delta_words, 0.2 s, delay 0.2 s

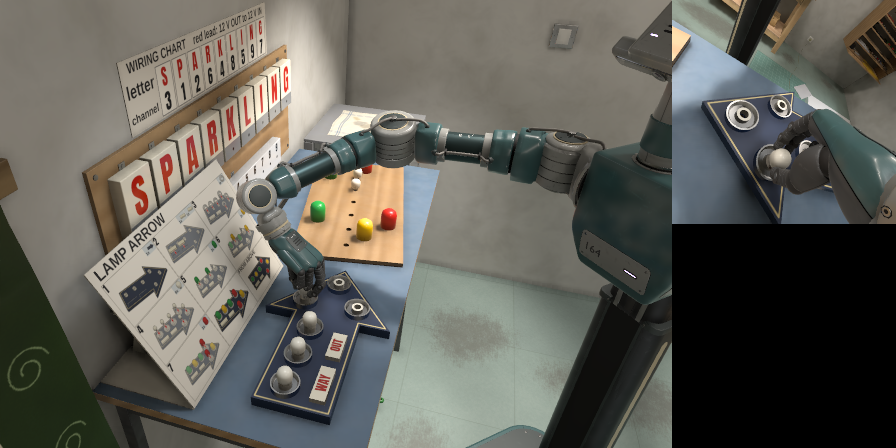R -45 695 808, -1 100 -1, 88 0 -47, 21, tips 14 28 125, 24 63 126, 7 64 126, -10 40 66, -22 39 60. Base. Camera 758, 2 55 83, 100 -3 0

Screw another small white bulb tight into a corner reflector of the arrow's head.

R right 1 down 2 away 3 cw 52 close 16t504520493i498489496m499491495r500500497l501500497 B500500500
